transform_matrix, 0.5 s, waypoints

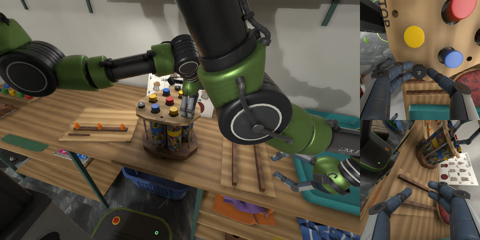R 232 -566 178, 41 74 -54, 63 19 75, 32, tips 0 -25 145, 12 24 147, -12 24 147. L 357 -265 238, -2 -1 -100, 99 -14 -2, 27, tips 0 22 144, 12 -21 146, -12 -21 145. Base. Camera -124 -343 604, 74 18 -64, 24 -97 0
right matrix: -0.656 0.635 0.409 0.232 0.647 0.192 0.738 -0.566 0.390 0.748 -0.536 0.178; gripper: 0.032; thumb: 0.000 -0.025 0.145; index: 0.012 0.024 0.147; middle: -0.012 0.024 0.147
left matrix: 0.145 0.989 -0.017 0.357 0.989 -0.145 -0.006 -0.265 -0.009 -0.016 -1.000 0.238; gripper: 0.027; thumb: 0.000 0.022 0.144; index: 0.012 -0.021 0.146; middle: -0.012 -0.021 0.145
base: 0.000 0.000 0.000

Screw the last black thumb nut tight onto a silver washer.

right matrix: -0.656 0.634 0.410 0.231 0.646 0.191 0.739 -0.566 0.390 0.750 -0.535 0.178; gripper: 0.031; thumb: 0.000 -0.024 0.146
left matrix: -0.692 0.722 0.000 0.357 0.722 0.692 -0.004 -0.265 -0.003 -0.003 -1.000 0.239; gripper: 0.022; thumb: 0.000 0.020 0.146; index: 0.012 -0.018 0.146; middle: -0.012 -0.020 0.147
